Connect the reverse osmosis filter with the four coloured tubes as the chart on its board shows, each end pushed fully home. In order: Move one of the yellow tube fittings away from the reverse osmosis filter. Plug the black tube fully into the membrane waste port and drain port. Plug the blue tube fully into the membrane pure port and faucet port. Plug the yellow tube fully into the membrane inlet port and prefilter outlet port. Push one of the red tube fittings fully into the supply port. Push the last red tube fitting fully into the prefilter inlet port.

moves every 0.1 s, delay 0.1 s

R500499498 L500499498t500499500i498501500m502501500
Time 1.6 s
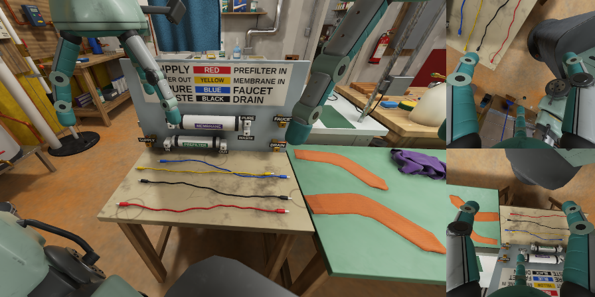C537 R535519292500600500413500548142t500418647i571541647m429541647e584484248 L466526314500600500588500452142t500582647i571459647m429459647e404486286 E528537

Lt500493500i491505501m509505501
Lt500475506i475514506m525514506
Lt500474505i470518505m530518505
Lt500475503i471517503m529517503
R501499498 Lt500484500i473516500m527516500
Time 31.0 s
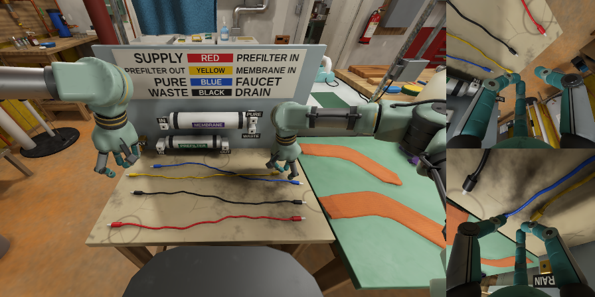C542 R557620356526597504474503596019t500464647i507505647m493505647e597544312 L431587333473596506469497405019t500536647i508496647m492496647e387520294 E500541

R483499509501499493500
R487499506501499495500
R491499504501499496500
hold
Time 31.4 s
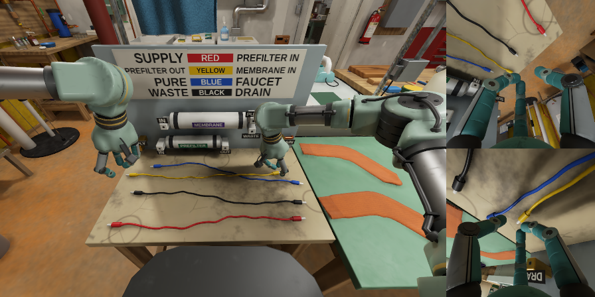C542 R552620359533594505473504596019t500464647i507505647m493505647e588543316 L431587333473596506469497405019t500536647i508496647m492496647e387520293 E500541

R498499500
hold
hold
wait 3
R500504501500496502500
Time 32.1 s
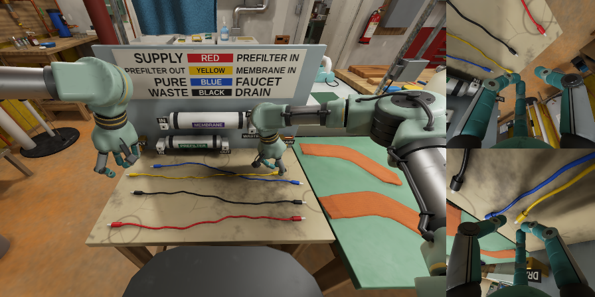C542 R552620359533594506472504596019t500464647i507505647m493505647e587543316 L431587333473596506469497405019t500536647i508496647m492496647e387520293 E500541

R499510504499492504500
R498517505499490505500
R497521505499490505500
R497521504
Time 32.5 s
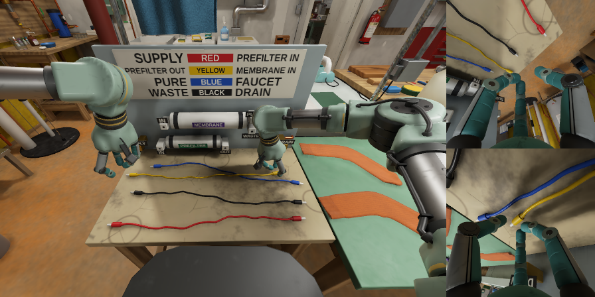C542 R551625361528596508463504593019t500464647i507505647m493505647e589548316 L431587333473596506469497405019t500536647i508496647m492496647e387520294 E500541

R497518502
R498511500
R499505499
Ri502501502
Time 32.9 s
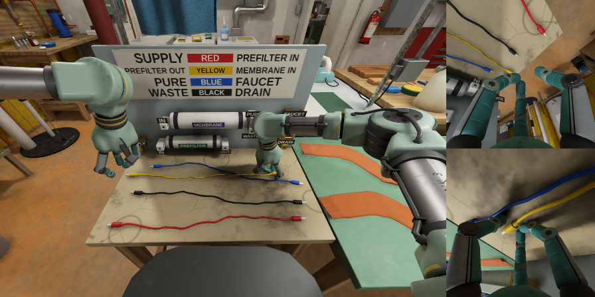C542 R550629362527596508460503592018t500464647i505503645m492504647e589552317 L431587333473596506469497405019t500536647i508496647m492496647e387520294 E500541

Ri504502503
Rt500501499i506504505
Ri508505506
Rt500505500i499499501m505498500
R502503498500500500500i499500501
hold
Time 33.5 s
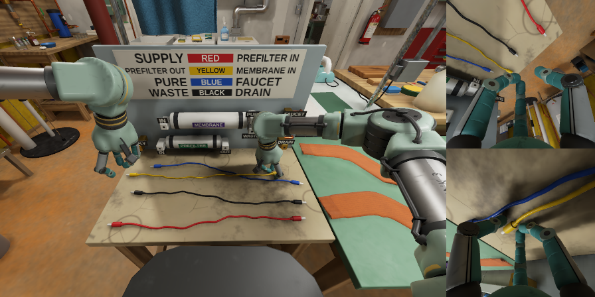C542 R550629362527596509460503592015t500467646i504502646m491504648e589552317 L431587333473596506469497405019t500536647i508496647m492496647e387520294 E500541

Rt500505500
Rt500505500
Rt500505500
Rt500505500
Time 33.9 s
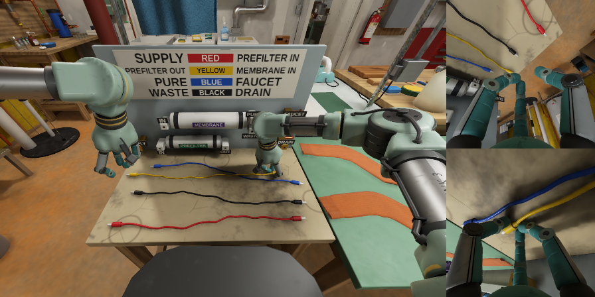C542 R550629362527596509460502592011t500473647i504501646m492503649e589552317 L431587333473596506469497405019t500536647i508496647m492496647e387520294 E500541

Rt500505500
Rt500504499i496498498m509496495
Rt500511495i486493490m519490487
Rt500519491i477487482m528485478
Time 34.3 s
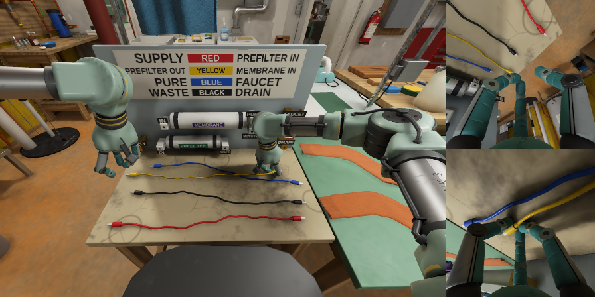C542 R550629362527596509460503592008t500476647i504502646m492503648e589552317 L431587333473596506469497405019t500536647i508496647m492496647e387520294 E500541

Rt500521490i474486479m531484476
hold
hold
hold
